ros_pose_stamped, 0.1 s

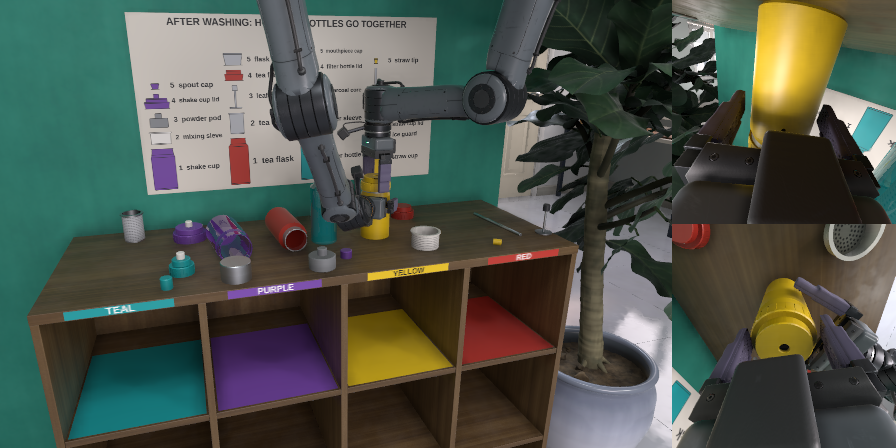R 435 -97 1043, 0 0 -100, -100 -4 0, 87. L 433 -95 994, 81 -57 -14, 58 82 0, 94. Base. Camera -744 362 1354, 91 -27 -32, -29 -96 0
right_pose: {position: {x: 0.4345, y: -0.0970, z: 1.0430}, orientation: {x: -0.721, y: 0.693, z: 0.002, w: 0.001}}
right_gripper: {position: 0.0870}
left_pose: {position: {x: 0.4330, y: -0.0950, z: 0.9937}, orientation: {x: 0.228, y: 0.720, z: -0.198, w: 0.624}}
left_gripper: {position: 0.0940}
base: {forward: 0.0000, left: 0.0000, turn_left: 0.000}

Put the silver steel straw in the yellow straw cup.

right_pose: {position: {x: 0.4342, y: -0.1029, z: 1.0450}, orientation: {x: -0.715, y: 0.699, z: -0.007, w: 0.004}}
left_pose: {position: {x: 0.4299, y: -0.0921, z: 0.9947}, orientation: {x: 0.224, y: 0.722, z: -0.194, w: 0.626}}
base: {forward: -0.0001, left: 0.0001, turn_left: 0.000}
